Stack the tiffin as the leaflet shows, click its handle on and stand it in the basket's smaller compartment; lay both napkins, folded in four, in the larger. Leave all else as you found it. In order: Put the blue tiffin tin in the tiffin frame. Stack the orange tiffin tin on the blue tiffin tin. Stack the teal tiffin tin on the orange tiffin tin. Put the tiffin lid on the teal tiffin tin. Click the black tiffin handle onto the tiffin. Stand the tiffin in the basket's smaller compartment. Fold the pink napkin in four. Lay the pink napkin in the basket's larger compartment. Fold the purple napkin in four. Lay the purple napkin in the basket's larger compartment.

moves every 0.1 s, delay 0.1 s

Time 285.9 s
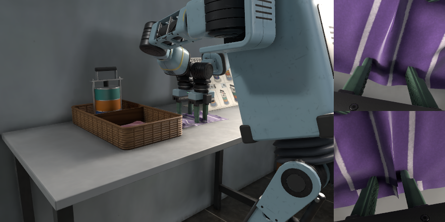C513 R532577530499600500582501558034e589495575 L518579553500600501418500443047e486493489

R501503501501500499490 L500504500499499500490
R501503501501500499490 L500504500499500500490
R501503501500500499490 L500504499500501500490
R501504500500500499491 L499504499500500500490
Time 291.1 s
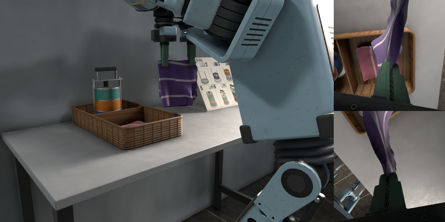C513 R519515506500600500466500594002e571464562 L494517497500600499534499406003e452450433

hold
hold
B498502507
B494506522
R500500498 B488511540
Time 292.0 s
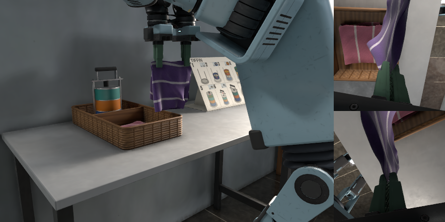C513 R511515487500600500452500588002e554464550 L487517474500600500548499412003e456450404

B484514554
B488511541
B493506524
hold
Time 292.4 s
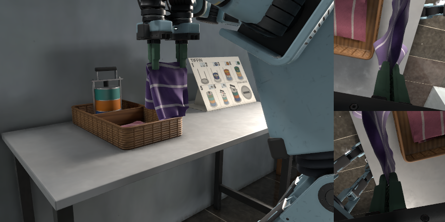C513 R507515465500600501438499579002e539464535 L485517448500600500561500421003e466450375

hold
hold
hold
hold
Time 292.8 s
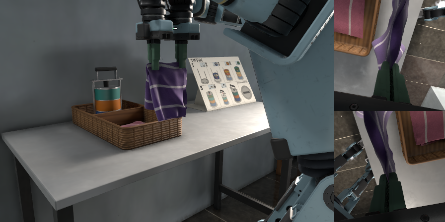C513 R506515464500600500437500578002e538464534 L485517447500600499562499422003e467450373

hold
hold
hold
hold
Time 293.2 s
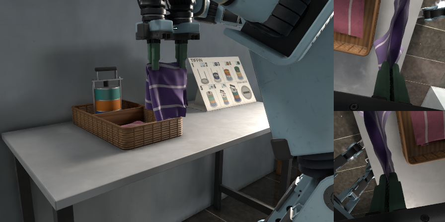C513 R506515464500600500437500578002e537464534 L485517447500600500562499422003e467450373

hold
hold
hold
hold
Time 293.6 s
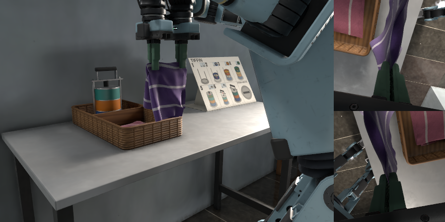C513 R506515463500600500437500578002e538464534 L485517447500600500562499422003e467450373

hold
hold
hold
hold
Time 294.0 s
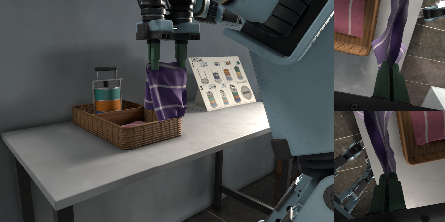C513 R506515463500600500437500578002e538464534 L485517447500600500562499422003e467450373

hold
hold
hold
hold
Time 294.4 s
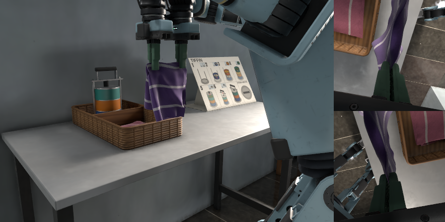C513 R506515464500600500437500578002e538464534 L485517447500600500562499422003e467450373

hold
hold
hold
hold
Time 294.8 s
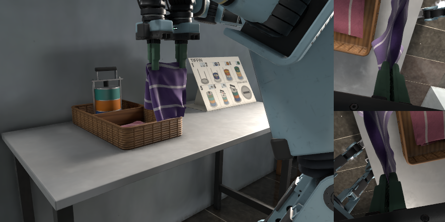C513 R506515464500600500437500578002e538464534 L485517447500600500562499422003e467450373

hold
R503504497 L503504497
R506509494 L506509494
R508518492 L508519491
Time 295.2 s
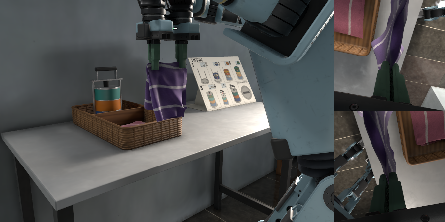C513 R507515463500600500437500578002e537464533 L486517446500600500562499422003e467450373

R507526492 L507527492500499500500
R503533498 L502533497
R496536506 L496535505e494514511
R488534515 L488534515e493514517
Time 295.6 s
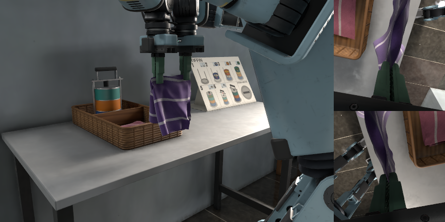C513 R509526460500600501437500578002e536470532 L488528443500600500563499422003e465455372

R482530522 L482529523e493514521
R479529527 L478528527e494515526
R476527529 L475527529501500501500
R475525531 L474525531
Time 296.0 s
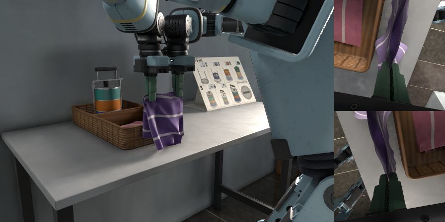C513 R501541471500600500437500578002e538479538 L480543454501600499563499422003e462463385

R474524532 L474524531
R473520534500499500500e505509508 L472519533
R472517534e504507506 L471516535
R471514535e503507504 L470513536
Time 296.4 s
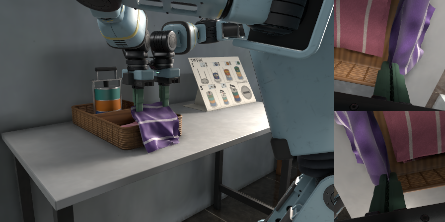C513 R491550483501600500437500578002e540484541 L470552465500600499563499422003e461470394

R471513536e502507501 L470512536
R471512535e500507499 L470512535
R472514533 L471513534
R476521529 L475520530
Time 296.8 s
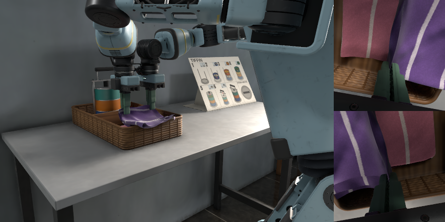C513 R477556500500600500437500578002e541488541 L457558483500600500563500422003e465479413

R480525524500500500522 L479524525501499500523
R485526518 L484526519
R489522512 L488522514
R493512507 L493512509
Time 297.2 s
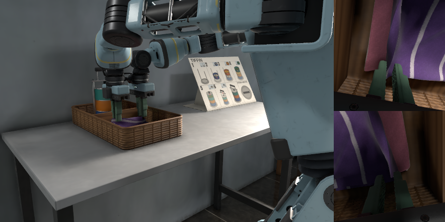C513 R470565509501600499437501578023e539493538 L449568492501600500563499423019e469488422

R496502504 L496502505
R497490502 L498490503e501492504
R499481501 L499481501e498485500
R501468499 L500468498
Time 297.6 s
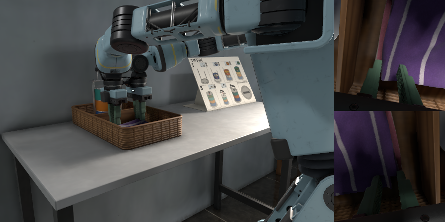C513 R468566512500600500437501578024e539493537 L447568495500600500563500422026e472487426

R505460496e503475509 L503460493
R510453492 L506452488
R516452488500500500525 L509452482500501500525
R522455485 L511455475e490467469
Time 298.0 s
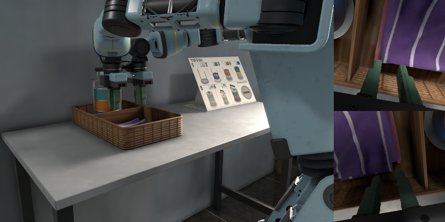C513 R470551510500600500437500578024e540485541 L448553492500600501563501423026e468478420

R526456483 L513456471e492466465
R530458481 L514458466
R531460480500501499500e510475509 L514461464
R531461481 L513461464
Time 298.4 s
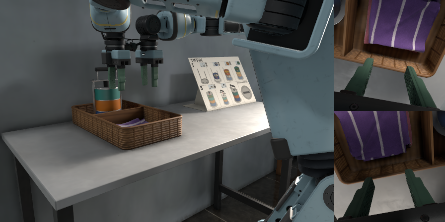C513 R481532503500600500437500577049e545475546 L453534480499600501563501422051e464465405

R530464482 L513464467
R524472486 L510472474
R516481491 L507481483e503487485
R507491495 L503491492e502493492
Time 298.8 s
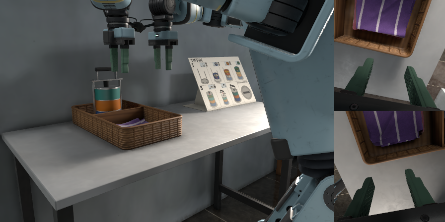C513 R494516495500600500437500578049e549465549 L458518466500600501563501422051e464455388

R502497498500500500500
hold
L500501499499500500500
L500500499
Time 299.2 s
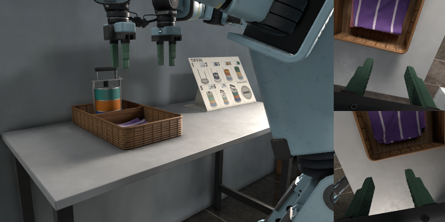C513 R495514494500600500437500578049e549464549 L459517464500600500563500422051e464455388

hold
hold
hold
hold
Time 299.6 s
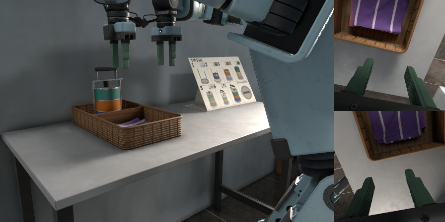C513 R495514494500600500437500578049e549464549 L459516464500600500563500422051e464455388

hold
hold
hold
hold
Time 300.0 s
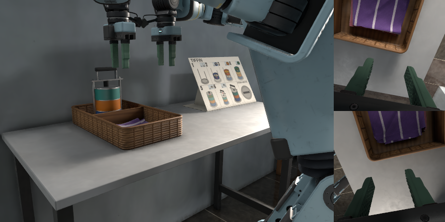C513 R495514494500600500437500578049e549464549 L459516464500600500563500422051e464455388

done
